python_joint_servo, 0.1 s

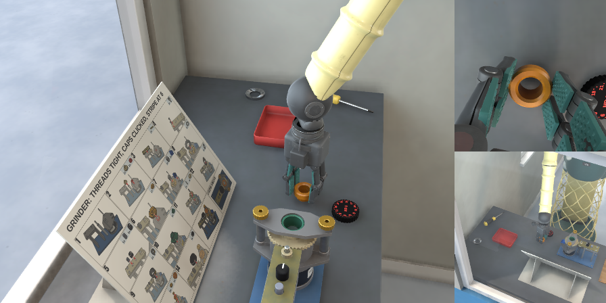R joints 122 1 5 93 -11 -29 126, 790 -185 40, -1 0 -100, -91 42 1, 42. Torso joints 732. Base. Camera 844 585 760, 11 -77 -63, -99 -10 -5
arm.servo_j([2.127, 0.020, 0.092, 1.630, -0.188, -0.514, 2.203])
arm.gripper.move(0.042)
torso.move(0.732)
base.move(0.000, 0.000, 0.000)

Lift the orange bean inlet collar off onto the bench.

arm.servo_j([2.113, 0.022, 0.090, 1.627, -0.184, -0.496, 2.200])
arm.gripper.move(0.033)
